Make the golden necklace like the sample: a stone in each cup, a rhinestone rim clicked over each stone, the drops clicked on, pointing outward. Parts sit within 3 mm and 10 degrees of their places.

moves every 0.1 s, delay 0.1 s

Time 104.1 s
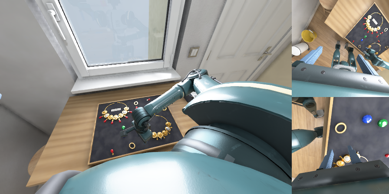C543 R492637307500600500434500575046e555562343 L414534276501600500578500563110e390492207 E461544

R481504493500490500500
R492502497499496500500
hold
R499500500500500501500
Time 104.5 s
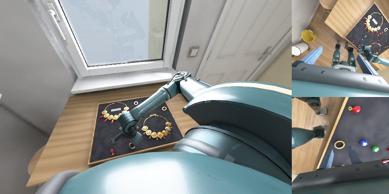C543 R482638303501600500421500561046e543565344 L414534276501600500578499563110e390492207 E461544

R500500500
hold
hold
hold
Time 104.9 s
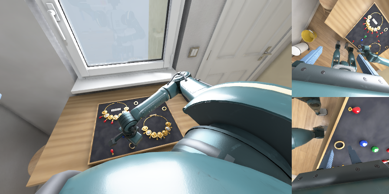C543 R482638303500600500421500561046e543565343 L414534276501600500578499563110e390492207 E461544

R499506498500499500500
R498512496
R498513497
R499511499
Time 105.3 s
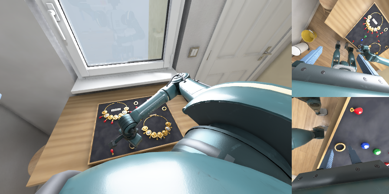C543 R481641302500600500420500560046e542566343 L414534276501600500578499563110e390492207 E461544

R500508499
R500504499
R500501500
hold
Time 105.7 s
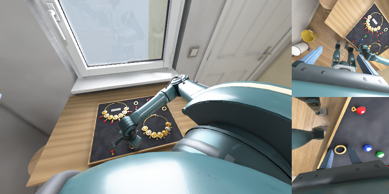C543 R481644302500600500420500560046e541568342 L414534276501600500578499563110e390492207 E461544

hold
R500500500500499500484
hold
R500500500500500500500
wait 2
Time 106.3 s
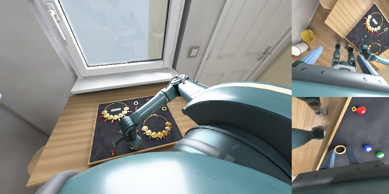C543 R481644302500600500420500560036e541568342 L414534276501600500578499563110e390492207 E461544

hold
R500493500
R501487501
R509484504500501500500
R521485507500503500500
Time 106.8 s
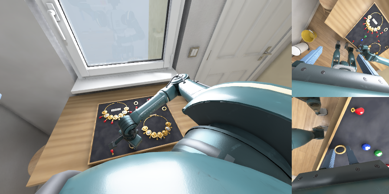C543 R481641302500600500420500560036e542567343 L414534276501600500578499563110e390492207 E461544

R538486514500506500500
R552488520500509500500
R561493522500510500500
R563498522500510499500
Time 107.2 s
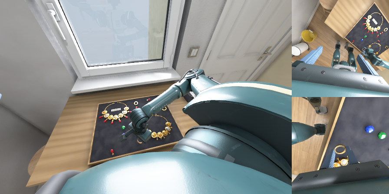C543 R496636307499600500425499566036e560560343 L414534276501600500578499563110e390492207 E461544

R561504522500510499500
R557507521500509499500
R546508518500507500500
R533506513500505500500
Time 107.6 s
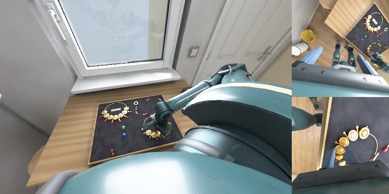C543 R521636316500600500435500576036e587549332 L414534276501600500578499563110e390492207 E461544

R518504507500503500500
R508502502500502499500
hold
hold
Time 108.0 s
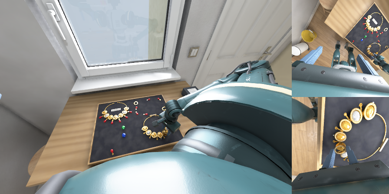C543 R530638320500600500439500580036e595545326 L414534276501600500578499563110e390492207 E461544

hold
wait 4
R499503501500499500500
R498506502
R499508501
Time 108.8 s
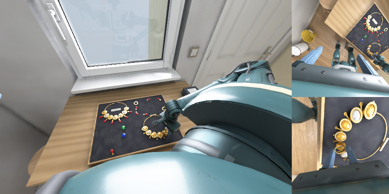C543 R530639320500600500439500579036e594545327 L414534276501600500578499563110e390492207 E461544

R500507500
R500504500
R500502500
hold
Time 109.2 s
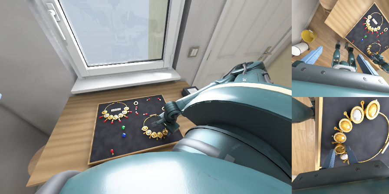C543 R530641320500600500439500579036e593546328 L414534276501600500578499563110e390492207 E461544

hold
hold
R500500500500500500510
R500500500500500500506
hold
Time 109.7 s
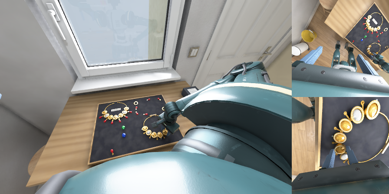C543 R530642320500600500439500579038e593546328 L414534276501600500578499563110e390492207 E461544

hold
R499499500
R498497499
R498497498
R499498499
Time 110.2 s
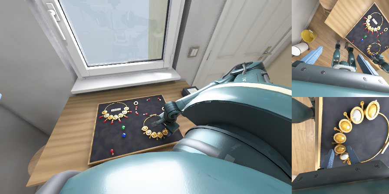C543 R529641320500600500439500579042e593546328 L414534276501600500578499563110e390492207 E461544

hold
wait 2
R500500500500500500485
hold
hold
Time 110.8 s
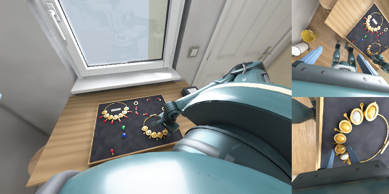C543 R529641320500600500439500579041e593546328 L414534276501600500578499563110e390492207 E461544

hold
R500501500
R500502500
R500505500
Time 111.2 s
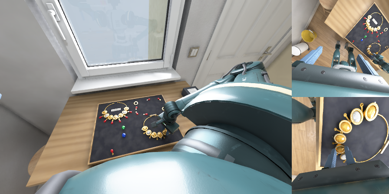C543 R529641320500600500439500579027e593546328 L414534276501600500578499563110e390492207 E461544

R500509500
R500511500
R500514500
R501516500
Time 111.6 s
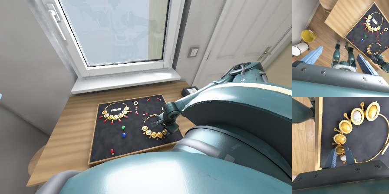C543 R529642320500600501439500579027e592547329 L414534277501600500578499563110e390492207 E461544

hold
R500511500
R500501500
R500497499
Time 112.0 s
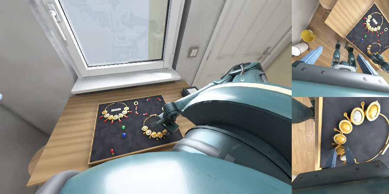C543 R529642321501600500439500579027e592547329 L414535276501600500578499563110e390492207 E461544

R500496499
hold
hold
hold
